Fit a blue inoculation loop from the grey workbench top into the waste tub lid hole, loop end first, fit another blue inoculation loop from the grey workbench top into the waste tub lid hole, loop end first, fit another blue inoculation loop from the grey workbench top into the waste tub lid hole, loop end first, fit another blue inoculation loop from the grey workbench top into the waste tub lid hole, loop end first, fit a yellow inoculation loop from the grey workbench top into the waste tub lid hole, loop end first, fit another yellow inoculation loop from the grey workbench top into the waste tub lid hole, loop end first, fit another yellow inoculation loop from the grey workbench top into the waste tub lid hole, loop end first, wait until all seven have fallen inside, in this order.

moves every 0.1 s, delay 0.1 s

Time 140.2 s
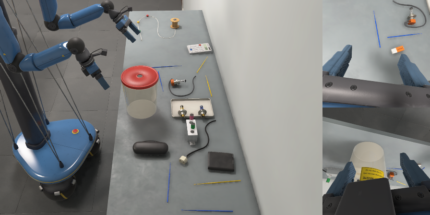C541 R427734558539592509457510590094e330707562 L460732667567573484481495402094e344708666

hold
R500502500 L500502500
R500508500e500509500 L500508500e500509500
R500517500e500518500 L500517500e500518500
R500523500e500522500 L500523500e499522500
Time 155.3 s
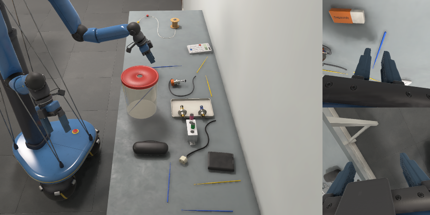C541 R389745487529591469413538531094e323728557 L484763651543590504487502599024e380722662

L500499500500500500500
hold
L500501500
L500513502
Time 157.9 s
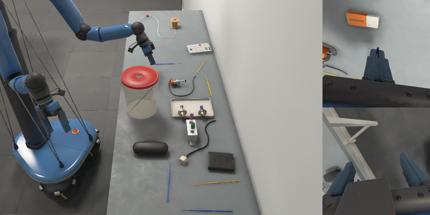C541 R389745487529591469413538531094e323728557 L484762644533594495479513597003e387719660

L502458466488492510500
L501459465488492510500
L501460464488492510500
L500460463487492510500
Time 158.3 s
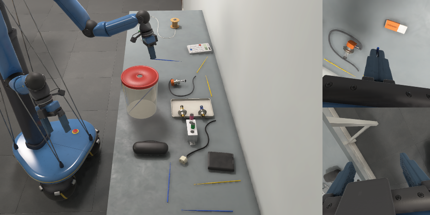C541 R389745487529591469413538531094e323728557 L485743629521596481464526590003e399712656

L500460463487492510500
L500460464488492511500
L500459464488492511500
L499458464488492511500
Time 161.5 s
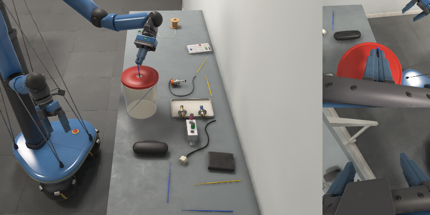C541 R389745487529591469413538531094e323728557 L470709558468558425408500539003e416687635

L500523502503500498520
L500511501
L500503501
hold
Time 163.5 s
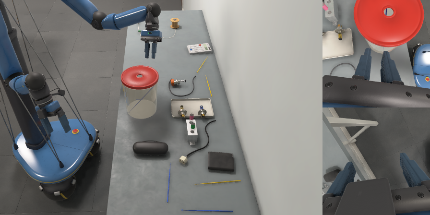C541 R389745487529591469413538531094e323728557 L483719590495581441404513526023e413697647

L516527538508494491500
L514524535508494493500
L511518528506495494500
L506510515503497496500
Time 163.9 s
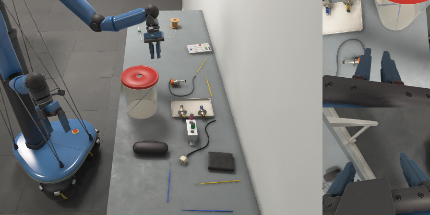C541 R389745487529591469413538531094e323728557 L490730607510587451404522519023e409702652

L501503504
L500500500
hold
hold
B502499501
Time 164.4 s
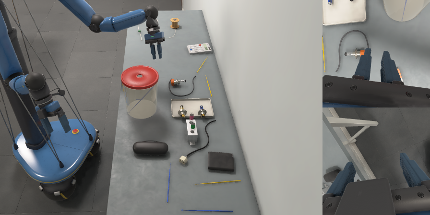C541 R389745487529591469413538531094e323728557 L491733611514588454405525517023e408704654

B505497502
B508494504
B511491505
B514489506
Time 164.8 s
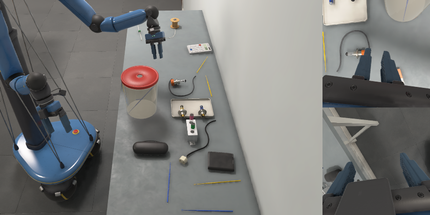C541 R391745486529591469413539530094e324728555 L493733610515587454405525517023e409704653

B517487508
B520485510
B523482510
B525481511
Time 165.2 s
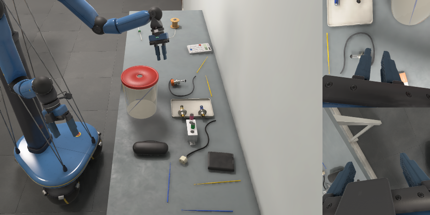C541 R399745480530591470412539528094e331728548 L498733607516588454404525514023e414704647

B528479513
B530478514
B532476515
B533475515
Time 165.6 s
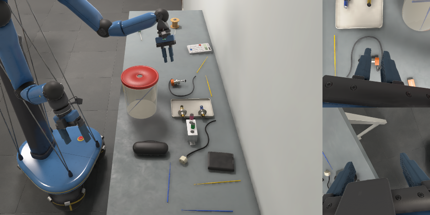C541 R414745472531591471411538525094e343728536 L508733602517588455404525511023e422704639

B535473516
B536473517
B537472517
B538472517
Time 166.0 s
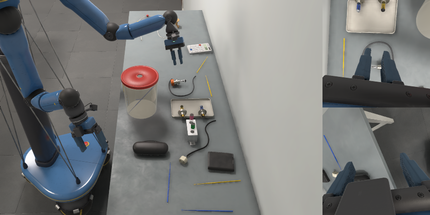C541 R430745463532591473410538521094e359728523 L518733597519588456403525507023e432704629

B538472518
B538472518
B537472517
B537472517
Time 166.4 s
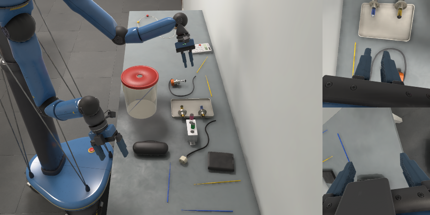C541 R451745453534591475409538516094e377728509 L532733592522588457403524501023e444704619

B536473517
B535473516
B534474515
B532476515
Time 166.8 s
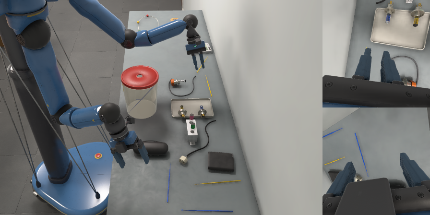C541 R474745443535591477408538511094e394728496 L547733586524588458403524496023e456704610

B530478514
B528479513
B526480512
B523482511
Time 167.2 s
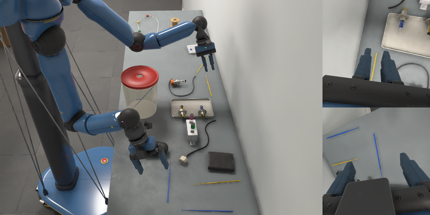C541 R490745437536591478408538507094e410728487 L558733583525588459403524492023e467704603

B521484509
B518486508
B515489507
B511492506
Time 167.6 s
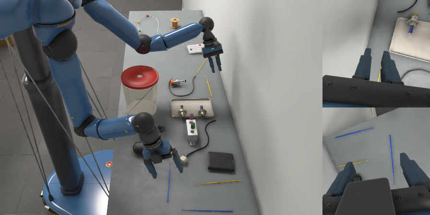C541 R503745433537591479408538504094e421728480 L566733581527588460404524489023e474704598

B508494504
B505496502
hold
hold
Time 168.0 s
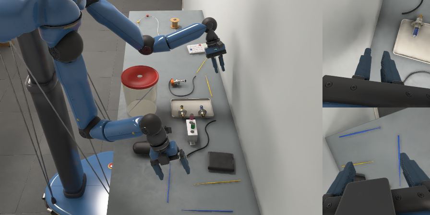C541 R510745431537591480408538503094e426728478 L570733580527588460404524487023e478704596

hold
hold
hold
hold
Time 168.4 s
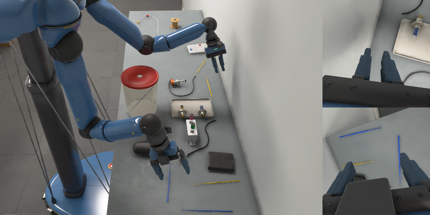C541 R510745431537591480408538503094e426728478 L570733580528588460404525487023e478704596

R496514495499501506460
R491528491498503512460
R489533490497503515460
R489532490497503515460
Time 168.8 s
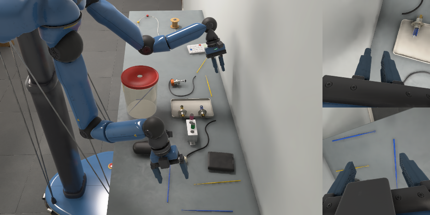C541 R508751429528593478405530504085e427728477 L570733580528588460404524487023e478704596

R490530491498503514460
R491526492498502512468
R494515495499501507500
hold
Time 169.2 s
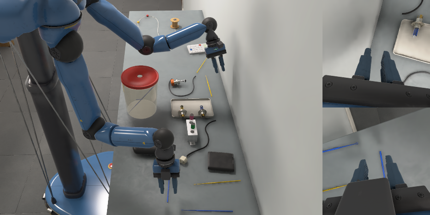C541 R504765425507596474401510507032e430728476 L570733580527588460404524487023e478704596

R499500500
hold
hold
hold
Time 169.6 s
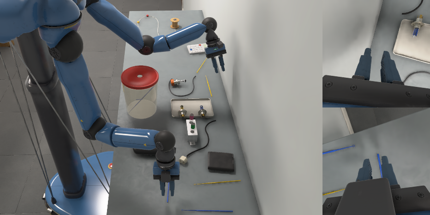C541 R503766425505596473401508508024e430728476 L570733580527588460404524487023e478704596

R499512494
R499523489
R499522492
R499515497
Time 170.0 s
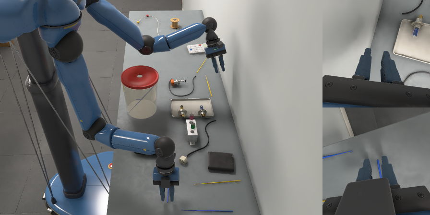C541 R503771423505596474401508508024e430728475 L570733580527588460404524487023e478704596

R499509500
R500503500499500500476
R500501500
R500502500
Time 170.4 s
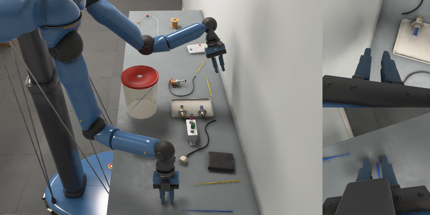C541 R503775422505596473401508508024e430728476 L570733580527588460404524487023e478704596

hold
hold
hold
hold
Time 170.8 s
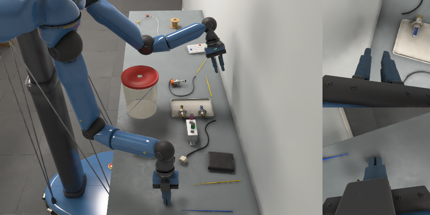C541 R502776422505596473401507508003e430728476 L570733580528588460404525487023e478704596

hold
hold
R507488506504497494500
R512474513507493489500
R512465517507490487500
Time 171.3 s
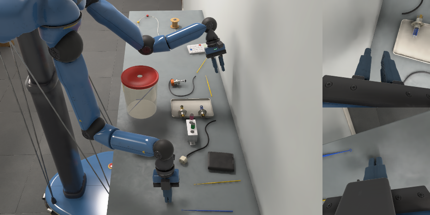C541 R504772424511597477401513505003e429728476 L570733580527588460404524487023e478704596

R512463520507489487500
R511464522506488487500
R510465523504487487500
R508467524503486487500
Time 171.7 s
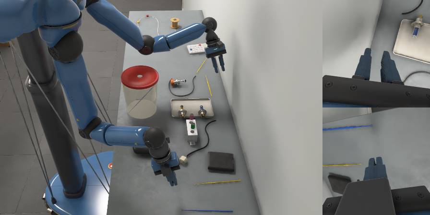C541 R509756433533594489406532490003e426728477 L570733580527588460404524487023e478704596

R508468526503486487500
R507469527503486487500
R506471529502485487500
R505472530502485487500
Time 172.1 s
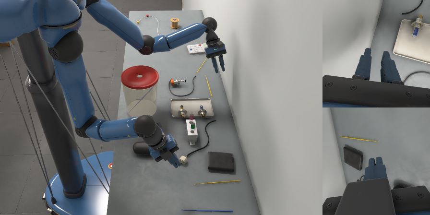C541 R513742444552585502418550472003e422729480 L570733580527588460404524487023e478704596

R504472531502486487500
R504473531501486487500
R504474531501486487500
R503474532502486487500
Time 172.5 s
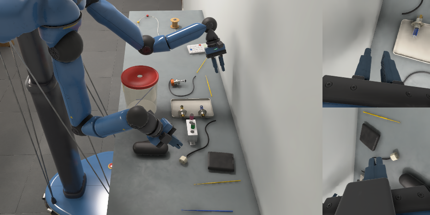C541 R514732456564575514435563459003e417729482 L570733580527588460404524487023e478704596

R502474533502485487500
R501475533502485487500
R500475532502486486500
R499475533502486486500
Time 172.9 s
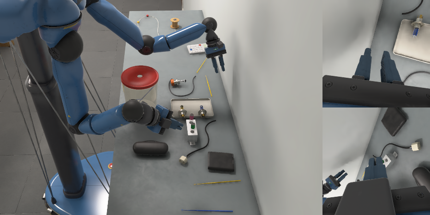C541 R515719472574559533462576448003e414729484 L570733580527588460404524487023e478704596

R498475533502487487500
R498474532502487487500
R497474532503486486500
R495475532503486486500
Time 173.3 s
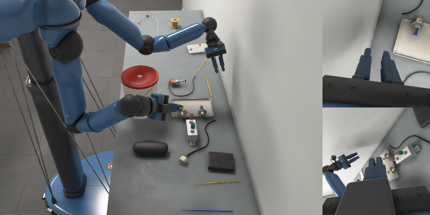C541 R514708487576543550489583445003e411728485 L570733580527588460404524487023e478704596

R493475531502487486500
R492475531502487486500
R492475531503486486500
R491475531503486486500
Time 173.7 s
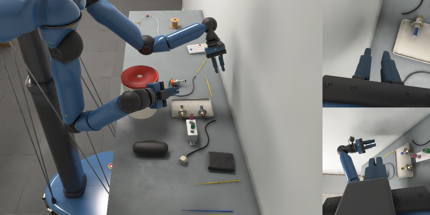C541 R511697501571525566518584448003e409728486 L570733580527588460404524487023e478704596

R490476530502487486500
R488477529502487486500
R487478529502487486500
R485479529502487485500
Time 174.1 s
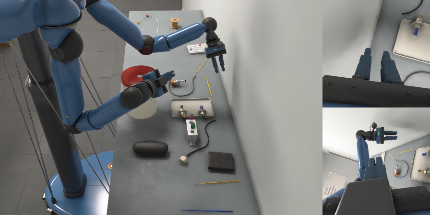C541 R507687514560509580545578457003e409728485 L570733580527588460404524487023e478704596

R484480529502487485500
R483481529502487486500
R483482528502487486500
R482485528502488485500
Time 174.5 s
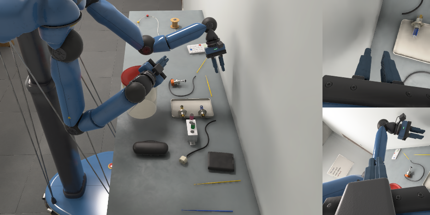C541 R500678527544495590568567471003e410728483 L570733580527588460404524487023e478704596

R481487528501488485500
R480488528501488486500
R479489528501487485500
R478492527501487485500
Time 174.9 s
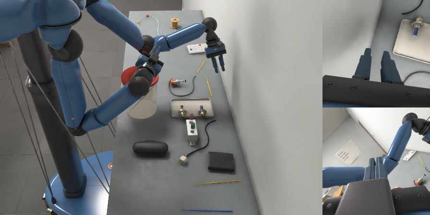C541 R491672540524485596586550486003e412729482 L570733580527588460404524487023e478704596

R478494527500488485500
R478496527500489485500
R477497526500488485500
R477499526500488485500
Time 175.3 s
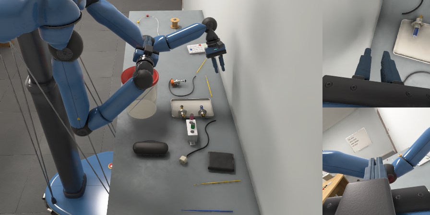C541 R483670550505481598595531501003e417729482 L570733580527588460404524487023e478704596

R478501526500489484500
R479502525500489484500
R481503522500490486500
R488502513500494491500
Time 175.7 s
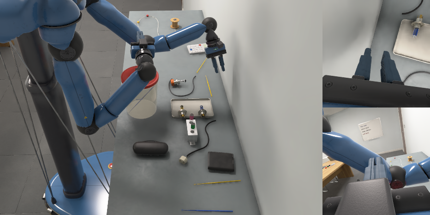C541 R472670563481483597598505520003e422729484 L570733580527588460404524487023e478704596

R495501504
hold
R500500499
hold
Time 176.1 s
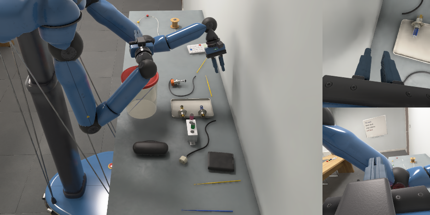C541 R470671565477484596597500523003e424729485 L570733580527588460404524487023e478704596

hold
R500509500
R499519498
R500531496
